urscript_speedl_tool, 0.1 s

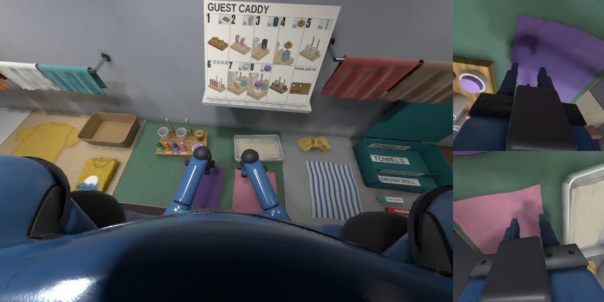R 103 818 302, 1 100 7, 8 -7 99, 42. L -107 818 319, 0 100 7, -9 7 -99, 42. Base. Camera 901, 0 88 47, 100 0 0

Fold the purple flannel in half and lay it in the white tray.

speedl(in_tool([0.180, -0.111, 0.013, 0.10, -0.01, 0.07]), a=5) # right
rq_move(142) # right
speedl(in_tool([-0.186, 0.093, 0.019, -0.12, 0.00, 0.09]), a=5) # left
rq_move(141) # left
set_base([0.000, 0.000, 0.00])
